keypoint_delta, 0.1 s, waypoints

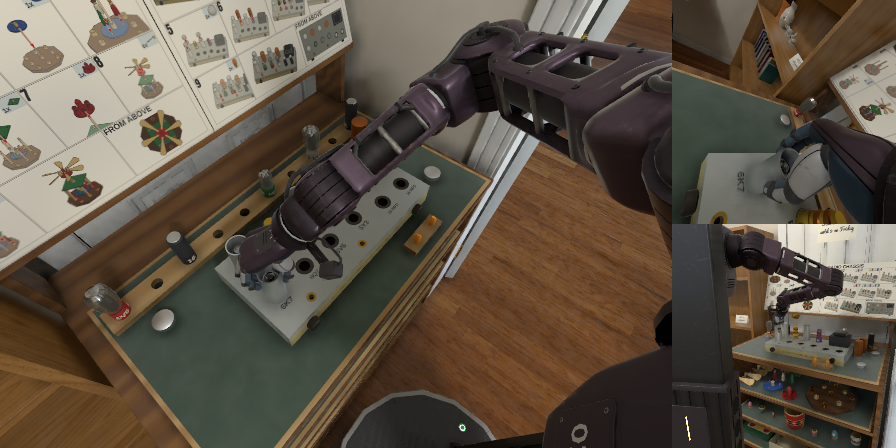R -107 494 230, 0 100 1, -99 0 -17, 32, tips 13 15 105, 20 60 105, 5 60 105, -8 36 47, -18 35 43. Base. Camera 614, -1 83 56, 100 1 0

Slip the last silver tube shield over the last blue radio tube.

R500500501518501500483500495t500490500i500510500m500512500r500500503l501498502 B500500500
